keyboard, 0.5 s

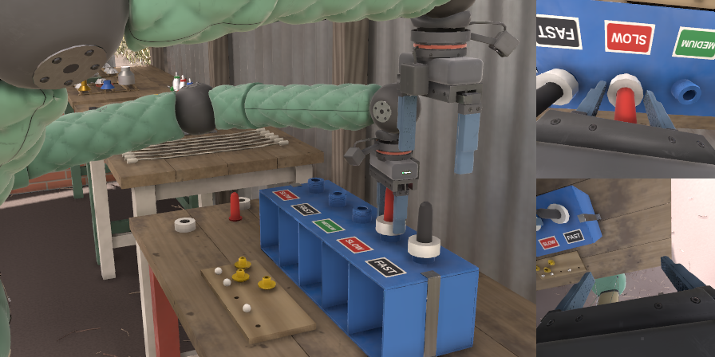R 205 211 794, 0 100 0, 37 0 -93, 110. L 216 424 1114, -1 100 0, -22 0 98, 63. Base. Camera 611, -1 29 96, 100 2 0

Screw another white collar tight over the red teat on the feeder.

L> r1 q60
